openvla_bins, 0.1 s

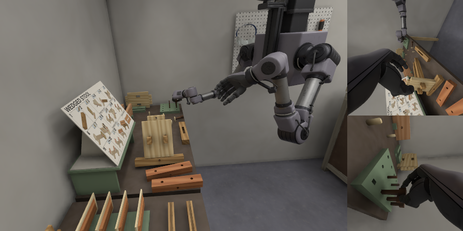R 22 -131 1590, -8 27 96, -99 -16 -3, 5, tips 14 31 124, 21 59 125, 5 44 64, -12 42 56, -27 39 52. L 215 -66 781, -67 69 28, 0 37 -93, 50, tips 15 -14 124, 23 -79 125, 5 -79 125, -14 -79 121, -35 -80 109. Base. Camera 1416, -5 -91 -40

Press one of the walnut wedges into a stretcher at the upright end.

125 120 121 127 130 128 0 128 128 128 128 128 128 128 128 128 128 128 128 128 128 128 128 128 128 128 128 128 132 128 128 128 128 128 128 128 128 128 128 128 128 128 128 128 128 128 128
